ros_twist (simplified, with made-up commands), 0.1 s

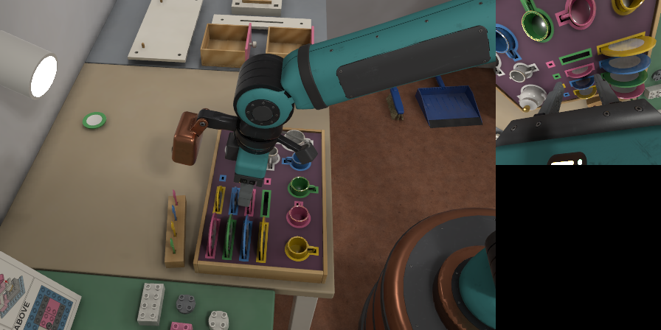R 626 5 74, 12 0 -99, 2 100 1, 58. Camera 560 505 731, 8 -64 -77, -99 -12 0

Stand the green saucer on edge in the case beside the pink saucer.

twist: {linear: {x: 0.202, y: -0.103, z: 0.031}, angular: {x: 0.10, y: 0.33, z: -0.80}}
gripper: {position: 0.058}
